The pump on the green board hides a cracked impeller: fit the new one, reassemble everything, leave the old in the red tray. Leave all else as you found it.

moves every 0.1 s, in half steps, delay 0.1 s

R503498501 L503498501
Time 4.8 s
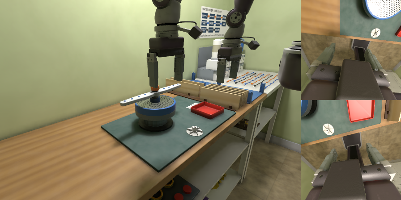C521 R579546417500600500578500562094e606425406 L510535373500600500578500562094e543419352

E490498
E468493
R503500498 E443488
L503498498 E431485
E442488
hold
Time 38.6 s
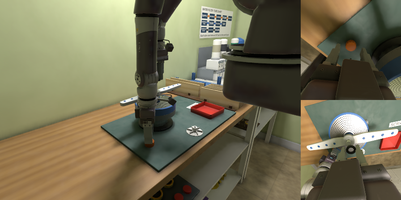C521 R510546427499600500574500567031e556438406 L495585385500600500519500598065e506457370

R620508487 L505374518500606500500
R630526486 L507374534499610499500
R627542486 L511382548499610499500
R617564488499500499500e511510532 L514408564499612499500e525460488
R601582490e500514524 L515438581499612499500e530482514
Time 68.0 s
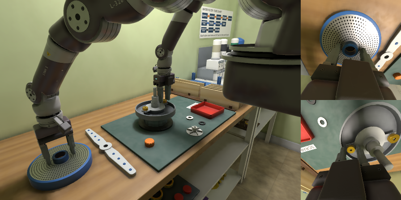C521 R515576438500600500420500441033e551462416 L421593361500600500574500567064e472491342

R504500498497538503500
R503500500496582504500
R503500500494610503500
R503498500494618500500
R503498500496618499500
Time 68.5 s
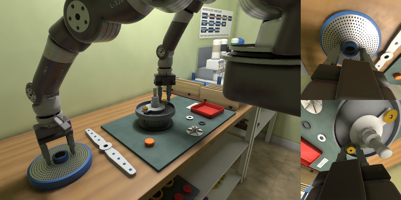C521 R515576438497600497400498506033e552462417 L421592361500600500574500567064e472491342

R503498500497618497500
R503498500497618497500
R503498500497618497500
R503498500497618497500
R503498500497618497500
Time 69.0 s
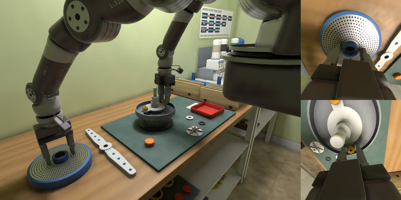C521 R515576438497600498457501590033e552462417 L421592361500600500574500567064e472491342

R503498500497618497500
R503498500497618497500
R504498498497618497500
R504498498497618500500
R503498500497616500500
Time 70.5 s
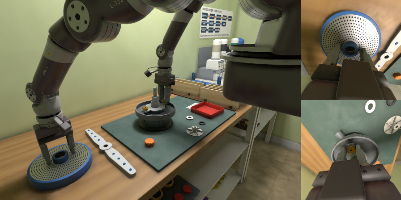C521 R515576438498600497540498409033e551462417 L421592361500600500574500567064e472491342

R503498500499614499482
R504498498497580500500
R503498500499534501500
R503498500500508500500
R503498500500496500500
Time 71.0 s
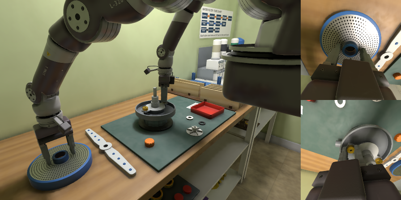C521 R515576438497600498485497401023e551462417 L421592361500600500574500567064e472491342

R503498500501462501500
R503498500501416501500
R503496500504390501500
R503496500504382501500
R504496501504382501500
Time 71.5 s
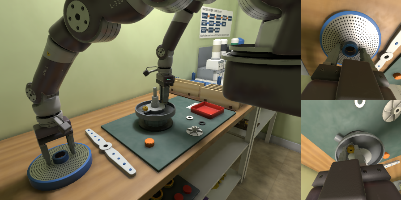C521 R515576438498600498552499415023e551462417 L421593361500600500574500567064e472491342

R504496501504382501500
R504496501504382501500
R504496501504382501500
R503496500503382503500
R501496501503384500500
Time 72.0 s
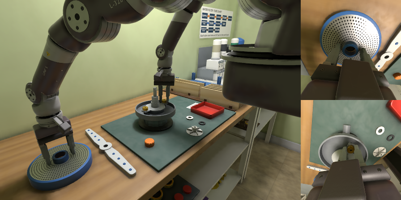C521 R515576438499600499600501503023e551462417 L421593361500600500574500567064e472491342

R501496501503382500500
R501496501503382500500
R501496501503382500500
R501496501503382500500
R501496501503382500500
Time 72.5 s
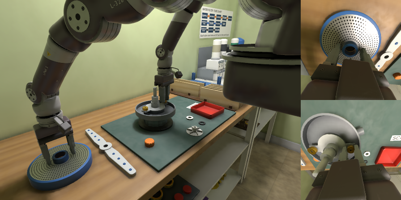C521 R515576438500600499547501589023e551462416 L421592361500600500574500567064e472491342

R501496501503382500500
R501496501503382500500
R501494501503382500500
R500494500501382501500
R501494499500382500500
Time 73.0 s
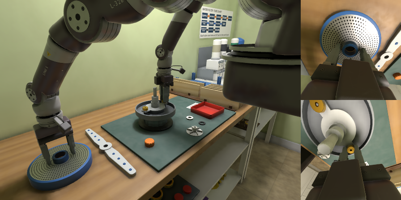C521 R515576438500600500446500584023e551462416 L421593362500600500574500567064e472491342

R501494499500382500500
R501494499500382500500
R501494499500382500500
R501494499500382500500
R501494499500382500500
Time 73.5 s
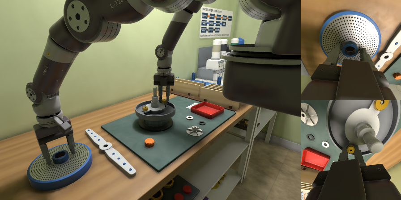C521 R515576438500600500400500494023e551462416 L421592362500600500574500567064e472491342

R503494500500384500500
R503494500500420500500
R503494500500464500500
hold
hold
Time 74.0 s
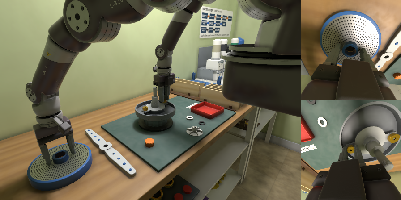C521 R515576438500600500420500440023e551462416 L421593361500600500574500567064e472491342

R504494498500500500510
hold
R504498498500504500500
R504502498499538501500
R503504500497584503500
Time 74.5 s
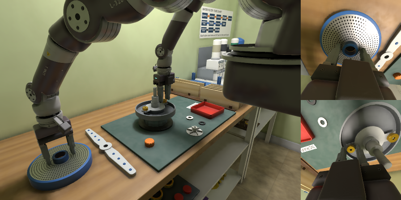C521 R515575438499600500414499449033e551462416 L421592361500600500574500567064e472491342

R504502498496612502500
R504500498497616500500
R504498498499616499500
R503498500499618499500
R503498500499618499500
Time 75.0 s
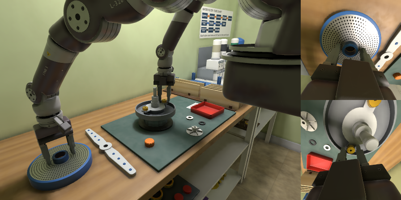C521 R515575438499600499411499546033e552462417 L421592361500600500574500567064e472491342

R503498500499618499500
R503498500499618499500
R503498500499618499500
R503498500499620499500
R503498500499618501500
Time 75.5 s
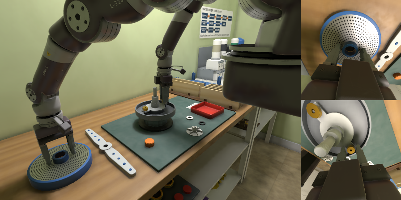C521 R515576438499600499497501600033e551463417 L421592361500600500574500567064e472491342

R503498500499618501500
R504498498499618499500
R504498498499618499500
R503498500499618499500
R503498500497618500500
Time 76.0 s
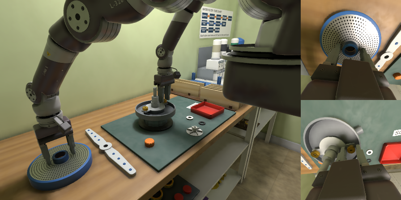C521 R515575438499600499586501551033e551462416 L421592361500600500574500567064e472491342

R503498500497618500500
R503498500499618499500
R503498500499616499500
R503498500500618500500
R503498500500618500500
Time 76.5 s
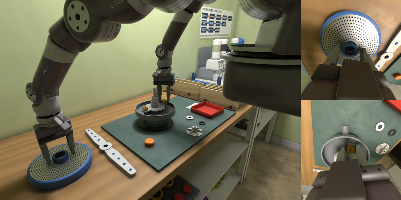C521 R515575438499600499587500450033e552462417 L421592361500600500574500567064e472491342

R503498500497618500500
R503500500497618500500
R503498500499618499500
R503498500500614500482
R503498500500580500500
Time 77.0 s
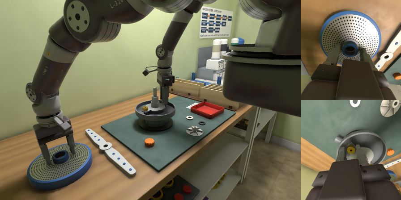C521 R515575438499600499501499400025e552462417 L421592361500600500574500567064e472491342

R503498500500536500500
hold
R503498500500496500500
R503498500500462500500
R503498500503416500500
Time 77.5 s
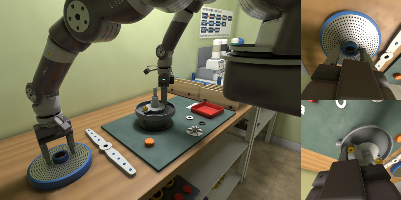C521 R515575438499600499494499400023e552462417 L421592361500600500574500567064e472491342

R503498500503390500500
R503498500503382500500
R504498501503382500500
R504498501501382499500
R504498501501382499500
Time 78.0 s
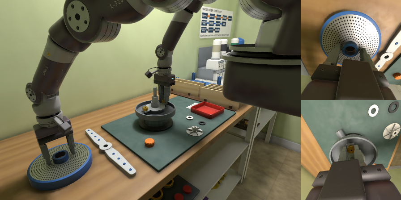C521 R515575438500600499582500443023e551462416 L421593361500600500574500567064e472491342

R503498500503382500500
R503498500500382500500
R501496501500382500500
R501496501500382500500
R501496501501382499500
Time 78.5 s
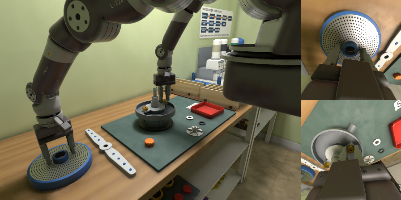C521 R515575438500600499590500544023e551462416 L421592361500600500574500567064e472491342

R501496501501382501500
R501496501500382500500
R501496501500382500500
R501496501500382500500
R501496501501382501500
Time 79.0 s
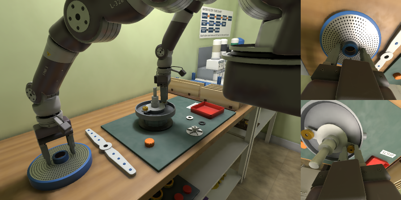C521 R515575438500600499506501600023e551463416 L421592361500600500574500567064e472491342

R501496501501382501500
R501496499500382500500
R501496499500382500500
R501496499501380501500
R501496499500382500500
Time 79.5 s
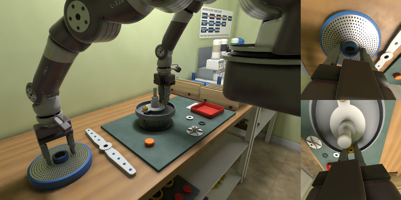C521 R515575438500600500416500554023e551462416 L421592362500600500574500567064e472491342

R501496499500382500500
R503494500500382500500
R503494500500382500500
R503494500500384500500
R503494500500420500500
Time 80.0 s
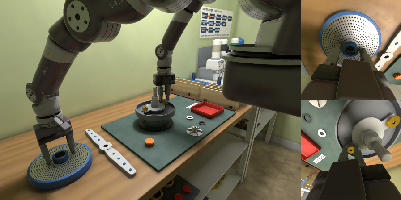C521 R515575438500600500411500454023e551462416 L421593361500600500574500567064e472491342

R504496498500464500500
hold
hold
R503478500500502500500 L503472500
R507460501500508500500 L504444501500504500500
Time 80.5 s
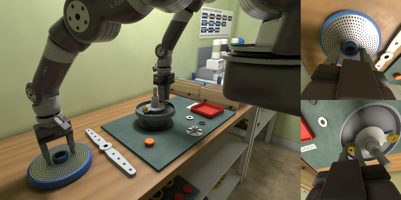C521 R515574438500600500420500441023e552461416 L421591361500600500574500567064e472490342

R517460505500526500500 L512414505500518500500
R533474511500550500500 L523396513500536500472
R556488524499574501500 L538386529500562500500
R577496532499592501500 L556388546499582499500
R584500536500600500500 L575402557499598499500
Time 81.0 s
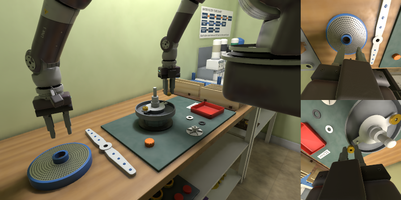C521 R525568442499600500401499487023e558453419 L428566367499600500595501532036e476464345

R579502535501600499500 L585418567500606497500
R565520527500600500500 L594438572500608497500
R546544518500600500500 L598452576500608497500
R532578510499596499500 L603464580499608499500
R520602508500588500500 L604472582499608499500
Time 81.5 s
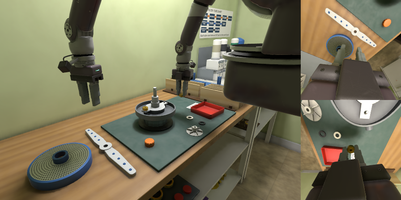C521 R539577448500600499428500569023e563458426 L451551386499600500581501442036e492446355

R512604505501564501500 L604480584500610497500
R506590500501538501500 L607486584500610497500
R503562497501516501500 L609492583500608497500
R501540496 L604494582501608499500
R500518497 L594498572503606497500
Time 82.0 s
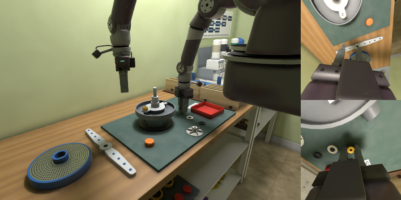C521 R541597449500600500455500589023e561476430 L478548407499600499499499400036e507443367

R500504500 L579502561500602497500
R500502500500500500500 L559520545500586497500
L541542532501566499500
L524570519501538499500
L510588507501518499500
